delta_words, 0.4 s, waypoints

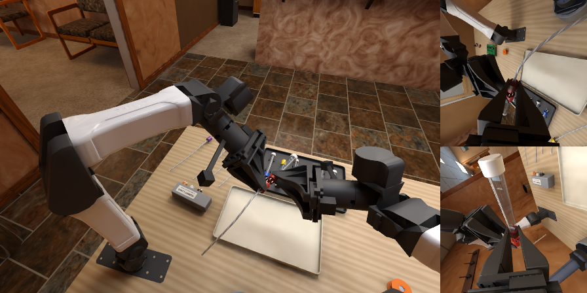R 135 417 316, -94 22 25, 14 94 -30, 17. L 85 403 276, 70 62 -37, -54 79 31, 18. Camera 1448, 0 71 71, 100 0 0

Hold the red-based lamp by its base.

R left 1 up 2 tipaway 0 close 5 L right 2 away 2 ccw 1 close 5
